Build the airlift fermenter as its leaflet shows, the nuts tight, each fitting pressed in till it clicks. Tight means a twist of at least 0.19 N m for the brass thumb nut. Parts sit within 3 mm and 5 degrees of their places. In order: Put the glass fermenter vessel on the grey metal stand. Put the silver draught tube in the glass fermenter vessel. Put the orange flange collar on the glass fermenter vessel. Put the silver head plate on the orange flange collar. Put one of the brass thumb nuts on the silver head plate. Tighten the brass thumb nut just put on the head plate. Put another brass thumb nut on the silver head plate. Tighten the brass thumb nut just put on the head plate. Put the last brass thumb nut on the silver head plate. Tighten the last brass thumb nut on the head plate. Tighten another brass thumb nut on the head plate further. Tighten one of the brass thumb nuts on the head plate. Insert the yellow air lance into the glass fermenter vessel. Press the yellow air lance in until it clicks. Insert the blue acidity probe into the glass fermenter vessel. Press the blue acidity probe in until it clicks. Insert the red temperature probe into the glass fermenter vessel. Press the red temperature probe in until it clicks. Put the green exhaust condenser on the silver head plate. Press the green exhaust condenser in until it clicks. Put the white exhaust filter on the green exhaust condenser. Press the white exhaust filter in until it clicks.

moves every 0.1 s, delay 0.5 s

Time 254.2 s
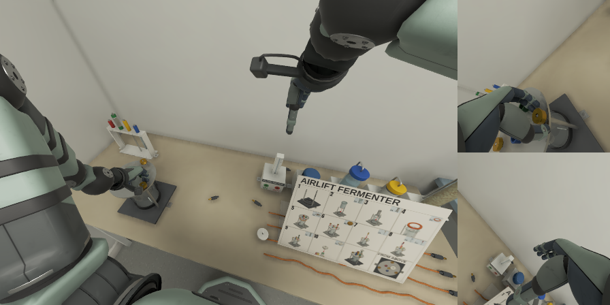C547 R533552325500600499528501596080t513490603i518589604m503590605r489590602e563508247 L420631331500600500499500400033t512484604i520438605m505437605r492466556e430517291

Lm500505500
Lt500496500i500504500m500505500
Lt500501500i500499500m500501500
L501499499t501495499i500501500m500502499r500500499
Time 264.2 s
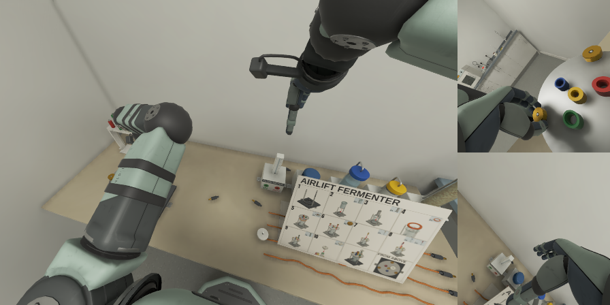C547 R533552325500600499528501596080t513490603i518589604m503590605r489590602e563508247 L420631331500600500527500596022t513477604i520442606m505444605r492464548e469551316

L501499498500498500500r500501505
L500499498500488500500m500501500r500501504
L500499498500475500500
L499500498500462500500
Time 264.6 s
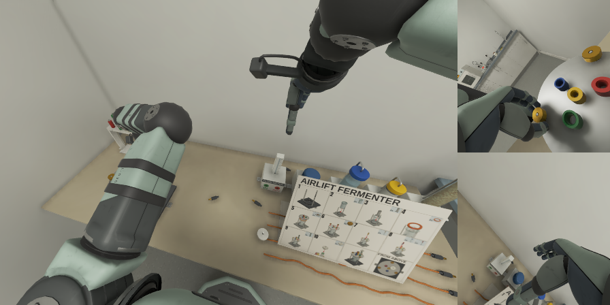C547 R533552325500600499528501596080t513490603i518589604m503590605r489590602e563508247 L420631331500600500527500596028t512481604i520439606m505440605r492464548e469551316

L499500499500453500500
L499500499500449500500
L500499498500448500500
L502499497500449500500
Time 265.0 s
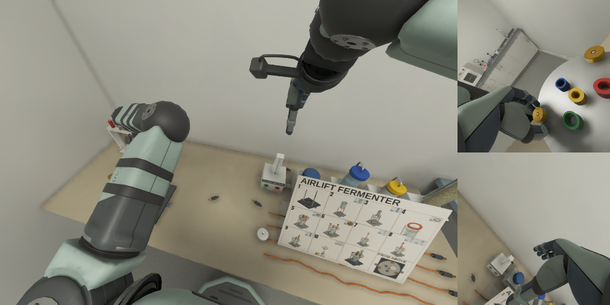C547 R533552325500600499528501596080t513490603i518589604m503590605r489590602e563508247 L420631331500600500521500598034t512484604i520437606m505437605r492466554e465550316

L503499498501449500500
L502499498501449500500e468485475
L500499498500449500500
L500499498500449500500
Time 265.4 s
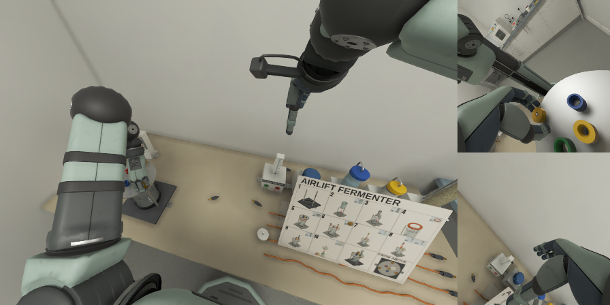C547 R533552325500600499528501596080t513490603i518589604m503590605r489590602e564508247 L420631331500600500452500588034t512484604i520437606m505438605r492466555e432541312

L500499499501449500500
L501499499501449500500
L501499499500449500500
L500499499500449500500
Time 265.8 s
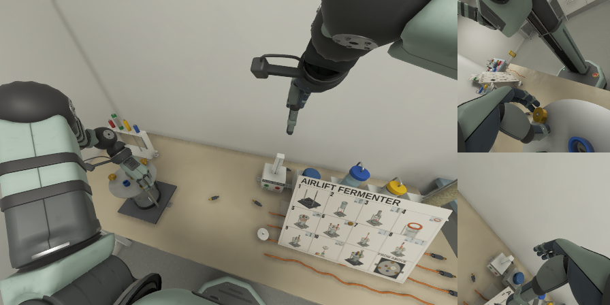C547 R533552325500600499528501596080t513490603i518589604m503590605r489590602e563508247 L421631331500600500409500541034t512484604i520437606m505438605r492466555e421536305

L500499499500449500500
L500500499501449500500
L500500499501450501500
L500499499501457501500
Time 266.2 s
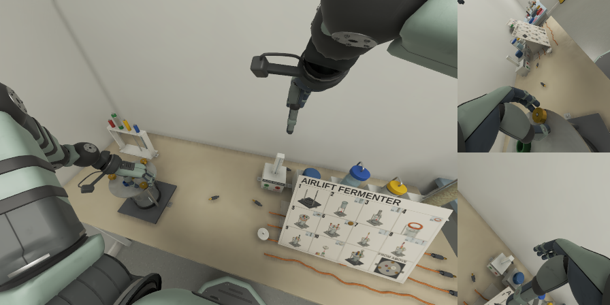C547 R533551325500600499528501596080t513490603i518589604m503590605r489590602e563508247 L421631331500600500409500460034t512484604i520437606m505438605r492466555e416526293

L501498499501467500500
L501499500500481500500
L500499500500493500500
hold
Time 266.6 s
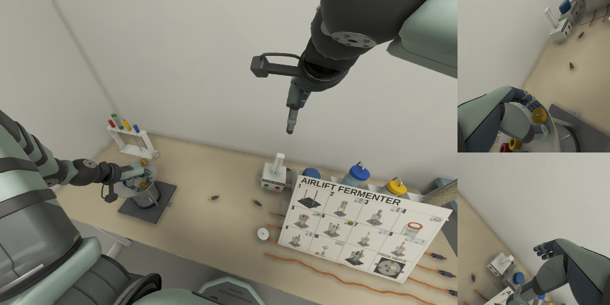C547 R533551325500600499528501596080t513490603i518589604m503590605r489590602e563508247 L421631332501600500451500413034t512484604i520437606m505438605r492466555e419521289

hold
hold
hold
Lt500499500i500503499m500501500
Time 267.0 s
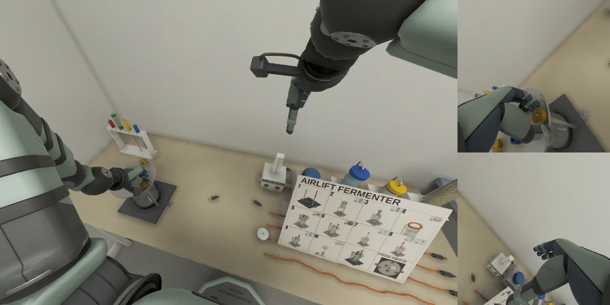C547 R533551325500600499528501596080t513490603i518589604m503590605r489590602e563508247 L420631331500600500498500400034t512484604i520437606m505438605r492466555e429517291

Lt500495500i500506499m500504500
Li500505500
Lt500496500i500504500m500504500
Lt500496500i500504500m500504500
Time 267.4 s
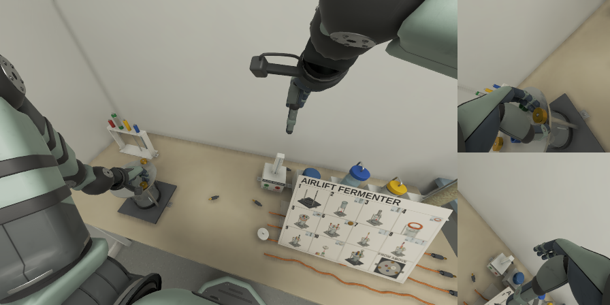C547 R533551325500600499528501596080t513490603i518589604m503590605r489590602e563508247 L421631332500600500499500400034t512484604i520437606m505438605r492466555e430517291

Lt500501500m500504500
Lt501493498m500502499
Lt502483495i499506498m500505498r500500498
L501499499500502500500t502477492i498510496m500508496
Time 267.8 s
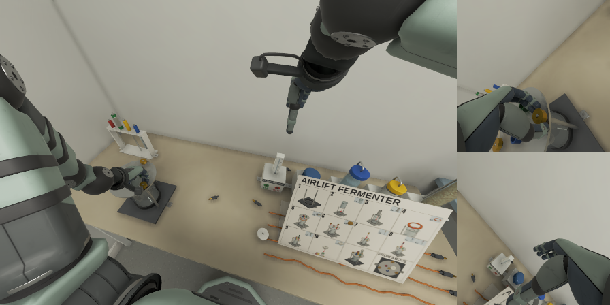C547 R533551325500600499528501596080t513490603i518589604m503590605r489590602e563508247 L420631332500600500499500400026t512480604i520442605m505441605r492466555e430517291

L501499499500512500500t502477491i498511496m500508496r500500497
L501499499500525500500t503475490i498513496m500509496
L501499500500538500500t504472488i498514495m500510496r500500498
L501498500500547500500t504472487i498515494m500511495r500500498
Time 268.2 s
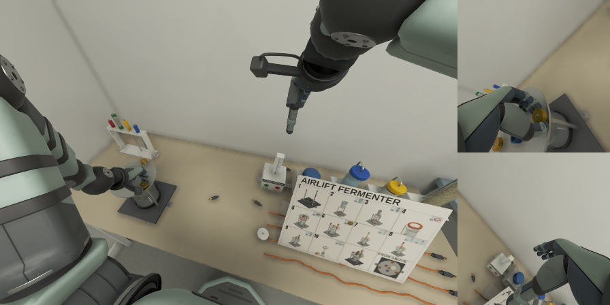C547 R533551325500600499528501596080t513490603i518589604m503590605r489590602e563508247 L420631332500600500499500400021t513479604i520445605m505445605r492466555e430517291

L501498499500550500500t504469486i498518494m499513495r500500498
L502498499500551500500r500500498
L502498499500552500500
L502498499500552500500t503473489i498515495m501510496r500499498
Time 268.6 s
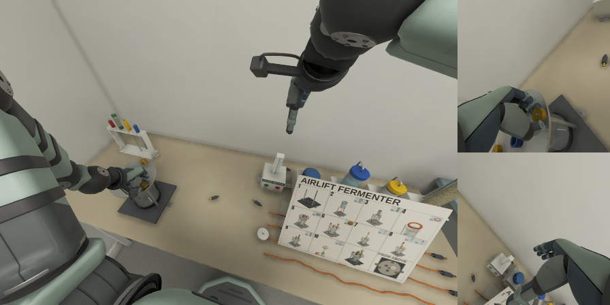C547 R533551325500600499528501596080t513490603i518589604m503590605r489590602e563508247 L420631331500600500482500402017t512476603i519445605m505447603r492466552e424518290

L501498498500551500500t501478492i499512496m501507497
L501498498500551500500t500483495i499509497m501504498
L501498498500552500500t499488497i500507498m500503499r500499499
L501498498500552500500t499491498i499505498m500502499
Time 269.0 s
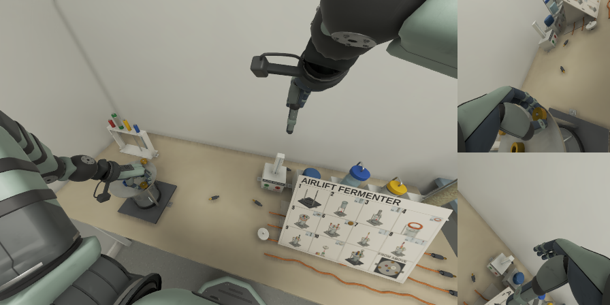C547 R533551325500600499528501596080t513490603i518589604m503590605r489590602e564508247 L421631332500600500423500436016t513475604i519446605m504448604r492466550e416524291

L501499498500551500500t499493498m500502499
L501499498500551501500r499499499
L501498498500551501500t500488497i499509498m500505499r500499500
L501498498500551501500t501479492i499514496m500509496r500500501
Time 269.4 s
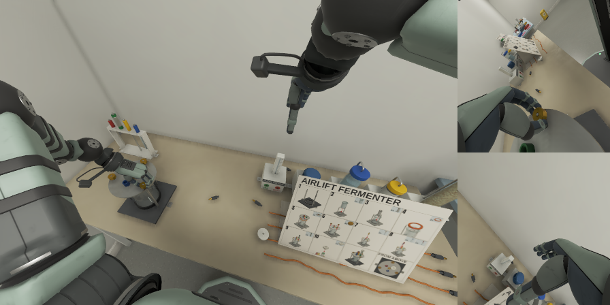C547 R533551325500600499528501596080t513490603i518589604m503590605r489590602e563508247 L421631331500600500401500515017t513476604i520445605m505447604r492465548e418533301

L500499498500551500500t502470486i498518493m500514493
L500498498500550500500t502471488i498517494m500512494
L500498498500542500500t502473489r500500499
L500498499500533500500t502480493i498512496m500509497r500500499
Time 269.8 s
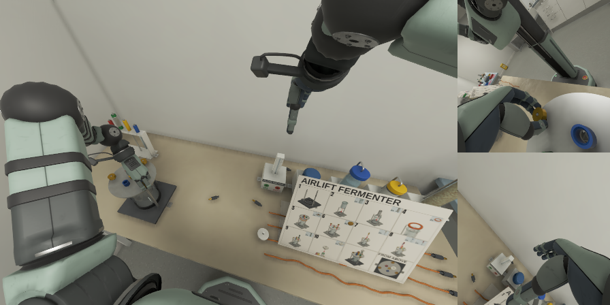C547 R533551325500600499528501596080t513490603i518589604m503590605r489590602e563508247 L421631331500600500430500572018t513476604i520445605m505446604r492464547e427538309

L499498499500520500500t500493498i499504499m500503499
Lt499500500i499500500m500499500r500500501
Lt498500500i500500499
Lt498500500i500500499m500499500
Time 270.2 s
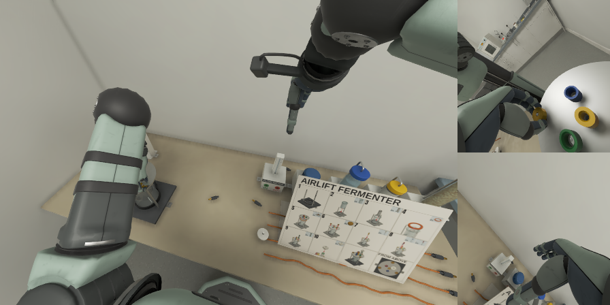C547 R533551325500600499528501596080t513490603i518589604m503590605r489590602e563507247 L420631331500600500496500600016t512475604i520445605m505447604r492464548e453545316

L500499499t499500499i500499499m500499499
Lt500502499i500497500m500498499
Lt500506500i500494501m500494500r500501502
Lt500506500m500492500r500501504
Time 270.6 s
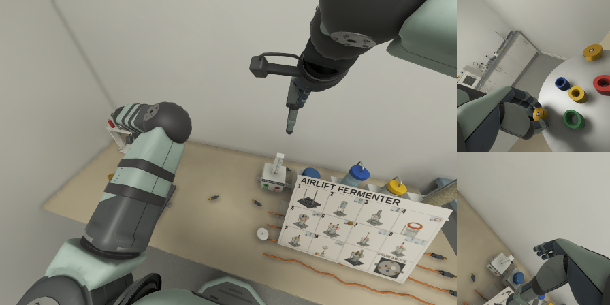C547 R533551325500600499528501596080t513490603i518589604m503590605r489590602e562507247 L420631331500600499527500596019t514477605i520444606m505446605r492464548e468551316

Li500497500m500495501r500501505
Lr500501504
Lr500501503
hold
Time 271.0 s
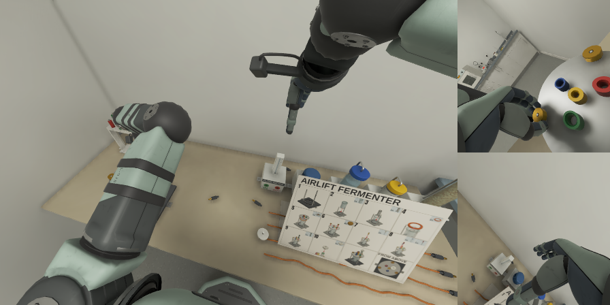C547 R533551325500600499528501596080t513490603i518589604m503590605r489590602e563508247 L420630331500600500527500596022t512478604i520442605m505444604r492464548e468551316

Lr500500501
Lr500500501
hold
hold
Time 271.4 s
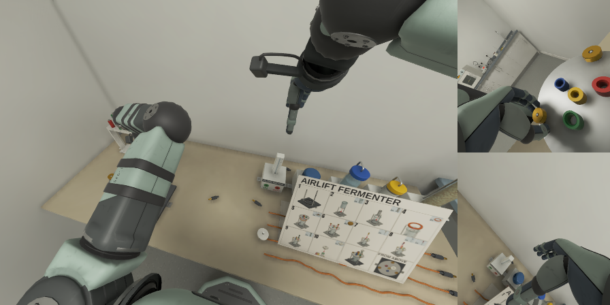C547 R533551325500600499528501596080t513490603i518589604m503590605r489590602e563508247 L420630331500600500527500596033t512484604i520437605m505437605r492466553e468551316

hold
hold
L500499498
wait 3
L500499499500489500500
L500499498500476500500
L499500498500463500500
L499500498500456500500
L500499498500453500500
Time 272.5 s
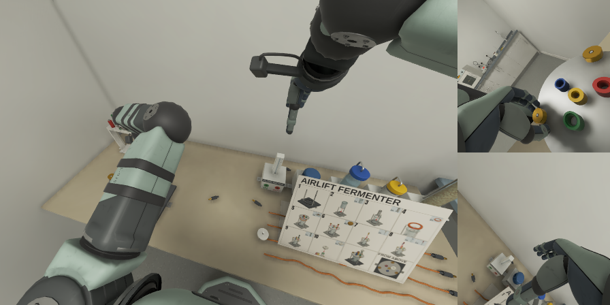C547 R533551325500600499528501596080t513490603i518589604m503590605r489590602e563508247 L420630331500600500527500596034t512484604i520437605m505437605r492466555e468551316

L501499498500452500500
L501498498500452500500
L501498498500452500500
L501499498501452500500
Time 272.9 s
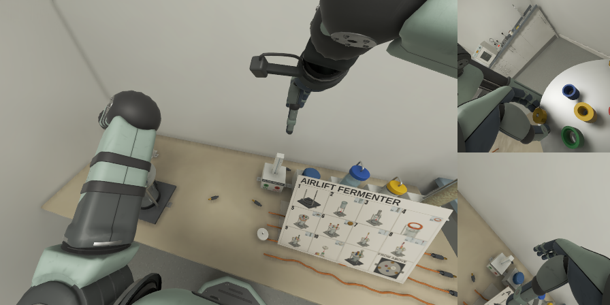C547 R533551325500600499528501596080t513490603i518589604m503590605r489590602e563507247 L420631331500600499489501599034t512484604i520437605m505437605r492466555e453546316

L501499499500453500500
L500499499500460500500
L500499499500469500500e488488484
L501499498500482501500
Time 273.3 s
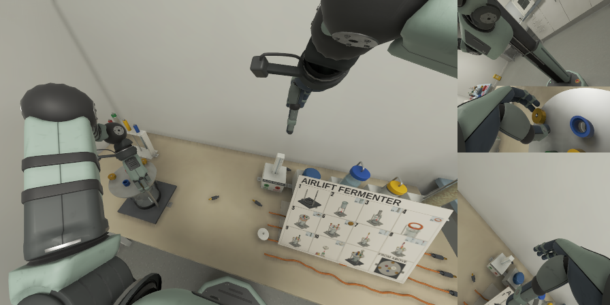C547 R533551325500600499528501596080t513490603i518589604m503590605r489590602e563508247 L420630331501600500428501570034t512484604i520437605m505437605r492466555e428539310

hold
hold
hold
L500499499
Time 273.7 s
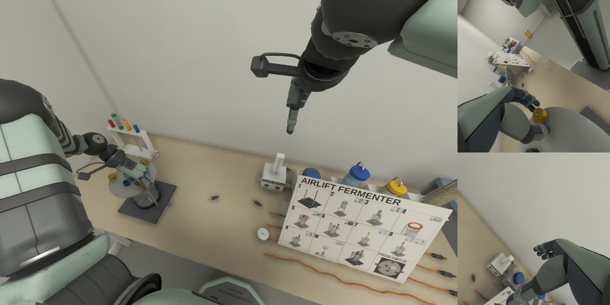C547 R533551325500600499528501596080t513490603i518589604m503590605r489590602e563508247 L420630331501600500401501515034t512484604i520437605m505437605r492466555e418534302

hold
hold
L501500499
L502501499t500499500i499501500m500501500
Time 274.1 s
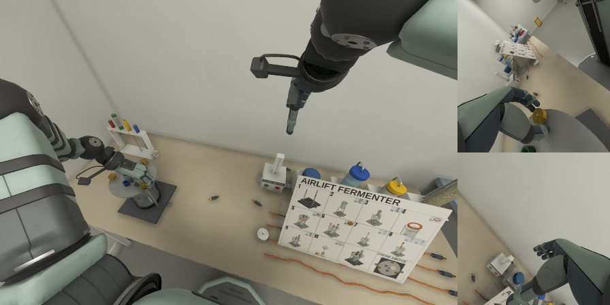C547 R533552325500600499528501596080t513490603i518589604m503590605r489590602e563508247 L420630331500600499400500504034t512484604i520437605m505437605r492466555e417532299

L501501499t500496500i499505500m500505500
L501500499t500492500i500508500m500508500
Lt500490500i500510500m500510500
Lt501496499i500502499m500502499
